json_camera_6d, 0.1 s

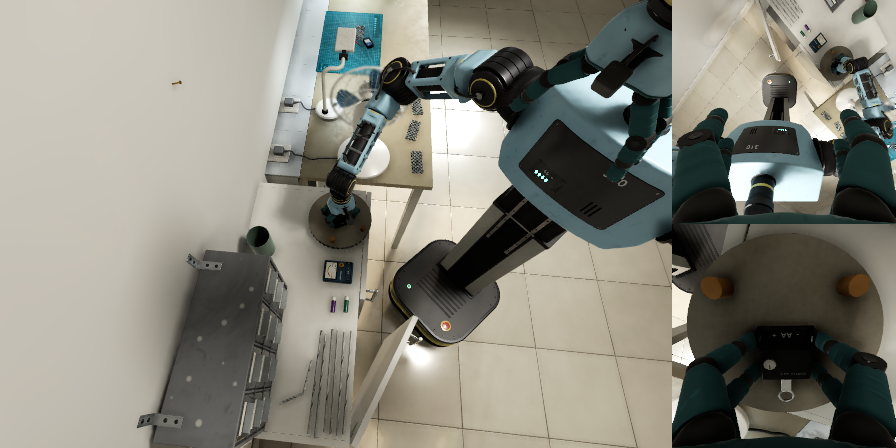R 16 -26 1132, 0 42 91, -93 33 -15, 55, tips 19 -34 131, 19 37 131, -19 35 131, -19 -31 131. L 281 -114 389, 1 42 91, -64 -70 33, 112, tips 19 66 131, 19 -66 131, -19 -66 131, -19 66 131. Camera 1856, -1 -42 -91
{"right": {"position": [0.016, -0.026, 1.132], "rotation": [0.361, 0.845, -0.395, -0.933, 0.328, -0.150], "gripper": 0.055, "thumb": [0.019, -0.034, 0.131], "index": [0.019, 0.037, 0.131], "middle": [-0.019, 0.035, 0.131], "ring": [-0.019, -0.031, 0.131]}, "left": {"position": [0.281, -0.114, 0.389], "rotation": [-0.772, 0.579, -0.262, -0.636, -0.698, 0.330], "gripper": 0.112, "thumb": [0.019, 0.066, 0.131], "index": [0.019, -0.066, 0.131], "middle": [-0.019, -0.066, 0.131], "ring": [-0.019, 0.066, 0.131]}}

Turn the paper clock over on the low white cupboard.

{"right": {"position": [0.030, -0.029, 1.133], "rotation": [-0.154, 0.896, -0.416, -0.988, -0.138, 0.069], "gripper": 0.040, "thumb": [0.019, -0.021, 0.129], "index": [0.019, 0.017, 0.128], "middle": [-0.019, 0.014, 0.127], "ring": [-0.019, -0.011, 0.126]}, "left": {"position": [0.281, -0.114, 0.389], "rotation": [-0.772, 0.579, -0.264, -0.636, -0.698, 0.329], "gripper": 0.112, "thumb": [0.019, 0.066, 0.131], "index": [0.019, -0.066, 0.131], "middle": [-0.019, -0.066, 0.131], "ring": [-0.019, 0.066, 0.131]}}
